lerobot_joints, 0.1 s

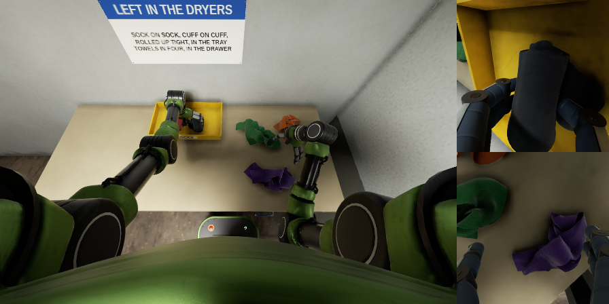R joints 16 -1 122 31 -94 136, 466 -275 973, 0 0 -100, -79 -61 0, 126, tips 0 -75 145, 12 74 147, -12 74 146. L joints 3 41 40 -5 -75 -90, 714 179 857, 10 -58 -81, 4 82 -58, 20, tips 0 20 146, 12 -18 147, -12 -17 147. Torso joints 688. Base. Head 0 63. Camera 98 0 1674, 45 0 -89, 0 -100 0
{"right_j1.pos": 16.4, "right_j2.pos": -1.5, "right_j3.pos": 122.4, "right_j4.pos": 31.3, "right_j5.pos": -93.8, "right_j6.pos": 135.9, "right_grip.pos": 100, "right_thumb_x.pos": 0.0, "right_thumb_y.pos": -74.9, "right_thumb_z.pos": 145.3, "right_index_x.pos": 11.5, "right_index_y.pos": 74.3, "right_index_z.pos": 146.6, "right_middle_x.pos": -11.5, "right_middle_y.pos": 74.1, "right_middle_z.pos": 146.5, "left_j1.pos": 2.7, "left_j2.pos": 41.2, "left_j3.pos": 39.6, "left_j4.pos": -4.6, "left_j5.pos": -74.7, "left_j6.pos": -90.1, "left_grip.pos": 16, "left_thumb_x.pos": 0.0, "left_thumb_y.pos": 19.7, "left_thumb_z.pos": 146.0, "left_index_x.pos": 11.5, "left_index_y.pos": -17.7, "left_index_z.pos": 146.7, "left_middle_x.pos": -11.5, "left_middle_y.pos": -17.5, "left_middle_z.pos": 146.8, "t1.pos": 688.1, "forward.pos": 0.0, "left.pos": 0.0, "turn_left.pos": 0.0, "pan.pos": 0.0, "tilt.pos": 63.0}

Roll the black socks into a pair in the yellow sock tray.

{"right_j1.pos": 16.4, "right_j2.pos": -1.5, "right_j3.pos": 122.4, "right_j4.pos": 31.3, "right_j5.pos": -93.8, "right_j6.pos": 135.9, "right_grip.pos": 100, "right_thumb_x.pos": 0.0, "right_thumb_y.pos": -75.1, "right_thumb_z.pos": 145.7, "right_index_x.pos": 11.5, "right_index_y.pos": 74.2, "right_index_z.pos": 146.6, "right_middle_x.pos": -11.5, "right_middle_y.pos": 74.2, "right_middle_z.pos": 146.4, "left_j1.pos": 3.9, "left_j2.pos": 42.2, "left_j3.pos": 37.3, "left_j4.pos": -1.9, "left_j5.pos": -73.7, "left_j6.pos": -92.0, "left_grip.pos": 14, "left_thumb_x.pos": 0.0, "left_thumb_y.pos": 18.2, "left_thumb_z.pos": 145.4, "left_index_x.pos": 11.5, "left_index_y.pos": -15.7, "left_index_z.pos": 146.2, "left_middle_x.pos": -11.5, "left_middle_y.pos": -15.6, "left_middle_z.pos": 145.9, "t1.pos": 688.1, "forward.pos": 0.1, "left.pos": 0.0, "turn_left.pos": 0.0, "pan.pos": 0.1, "tilt.pos": 63.0}
